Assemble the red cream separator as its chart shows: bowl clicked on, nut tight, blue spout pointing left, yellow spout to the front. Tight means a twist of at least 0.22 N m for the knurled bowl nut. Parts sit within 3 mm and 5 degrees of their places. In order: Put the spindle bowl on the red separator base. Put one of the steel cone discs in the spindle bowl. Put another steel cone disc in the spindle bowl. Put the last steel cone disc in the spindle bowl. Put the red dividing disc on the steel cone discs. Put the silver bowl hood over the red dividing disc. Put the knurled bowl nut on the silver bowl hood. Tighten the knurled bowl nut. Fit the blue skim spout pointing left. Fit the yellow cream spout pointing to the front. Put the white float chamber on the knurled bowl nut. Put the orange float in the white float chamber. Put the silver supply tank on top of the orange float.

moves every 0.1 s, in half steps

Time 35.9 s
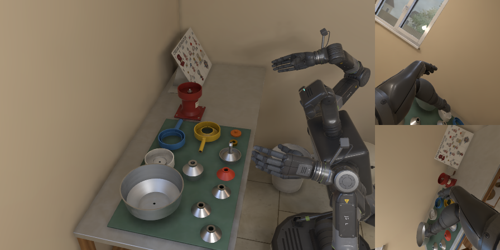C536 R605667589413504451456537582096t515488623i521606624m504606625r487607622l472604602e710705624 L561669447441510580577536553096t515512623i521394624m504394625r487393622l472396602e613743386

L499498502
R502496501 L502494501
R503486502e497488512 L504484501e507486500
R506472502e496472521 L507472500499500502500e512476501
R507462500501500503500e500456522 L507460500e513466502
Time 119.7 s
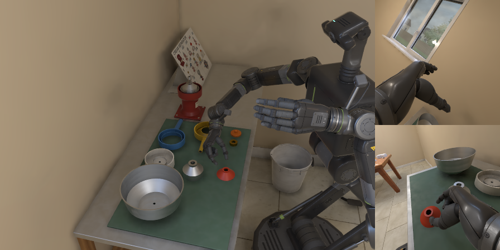C536 R534749527541570441418500442027t515518625i515576626m507544574r490540566l479539559e582708630 L553616431425510565564536568096t515512623i521394624m504394625r487393622l472396602e628691388

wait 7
R501498503
hold
R501500503
R501500503
hold
hold
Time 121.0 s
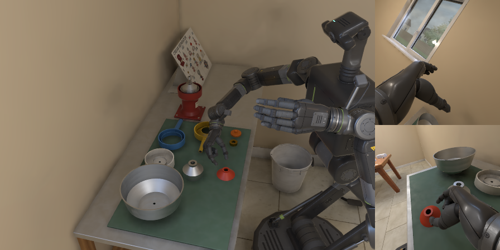C536 R534749527541570441418500442027t515518625i515576626m507544574r490540566l479539559e583708630 L553616431425510565564536568096t515512623i521394624m504394625r487393622l472396602e628691388

R509506489
R517514478
R522522471
R518524476
R514524483
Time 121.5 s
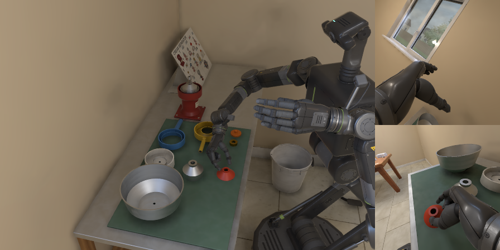C536 R537754522541570441418500442027t515518625i515576626m507544574r490540566l479539559e582710628 L553616431425510565564536568096t515512623i521394624m504394625r487393622l472396602e628691388

R509522489
R503514495
hold
hold
Rt500504500i500496500
Rt500506500i500494500
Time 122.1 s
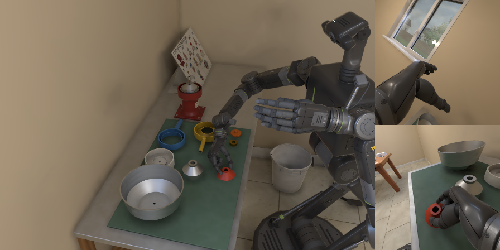C536 R538757520541570441418500442026t515519625i515575626m507544574r490540566l479539559e582712626 L553616431425510565564536568096t515512623i521394624m504394625r487393622l472396602e628691388

Ri500494500
Rt500505500i500493500
Rt500505500i500493500
Rt500502499i500497499
Rt500505498i500495498m500500498r500500499l500500499
Rm500500497r500500497l500500498
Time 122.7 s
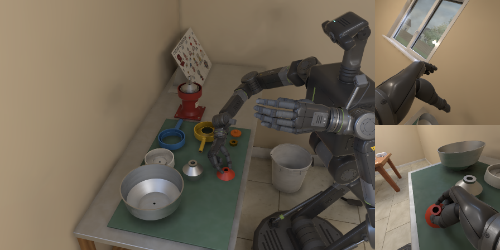C536 R538757520541570441418500442017t515524624i515568625m507544573r490540565l479539559e582712626 L553616431425510565564536568096t515512623i521394624m504394625r487393622l472396602e628691388

Rt500508499i500494499l500500497
Rm500500497r500500497
hold
Ri501494499m500500497r500501498l500501498
R502500501501500498500
hold
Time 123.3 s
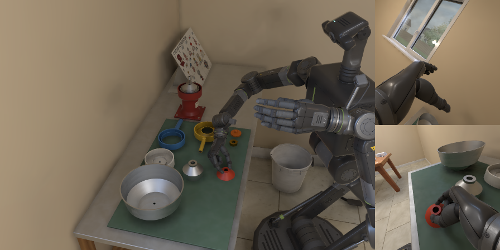C536 R538757520541570441418500442016t515525625i515568626m507544569r490541561l478540555e582712626 L553616431425510565564536568096t515512623i521394624m504394625r487393622l472396602e628691388

hold
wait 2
R501498503i501492499r500500499
R499496502t501508498i501491498m500500499l500501499
R499494502t501507498i500492498m500500498r500501498
R499486504t501506499i500494499m500500499r500501499
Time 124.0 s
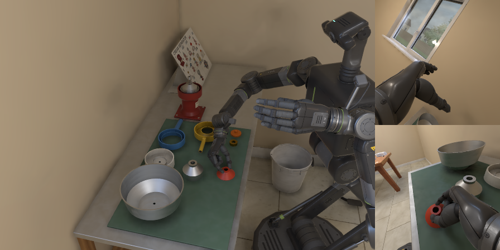C536 R538756521542570442418500442016t515525624i515567626m507544567r490542559l478541554e582711626 L553616431425510565564536568096t515512623i521394624m504394625r487393622l472396602e628691388

R499474509l501500500e496482509
R492462519r500500501
R488454533m499500501
R481444550
R477438564
